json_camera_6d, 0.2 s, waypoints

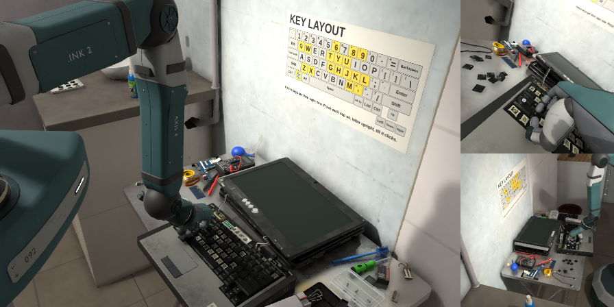R -93 209 964, -14 77 62, 73 -34 59, 5, tips 18 32 106, 18 60 108, 6 43 70. Base. Camera 695, 0 -86 -51
{"arm": {"position": [-0.093, 0.209, 0.964], "rotation": [-0.665, -0.538, 0.518, 0.734, -0.339, 0.589], "gripper": 0.005, "thumb": [0.018, 0.032, 0.106], "index": [0.018, 0.060, 0.108], "middle": [0.006, 0.043, 0.070]}, "base": [0.000, 0.000, 0.000]}

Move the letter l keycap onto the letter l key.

{"arm": {"position": [-0.092, 0.207, 0.962], "rotation": [-0.664, -0.538, 0.519, 0.734, -0.339, 0.588], "gripper": 0.004, "thumb": [0.018, 0.032, 0.106], "index": [0.019, 0.058, 0.107], "middle": [0.006, 0.043, 0.070]}, "base": [0.000, 0.000, 0.000]}
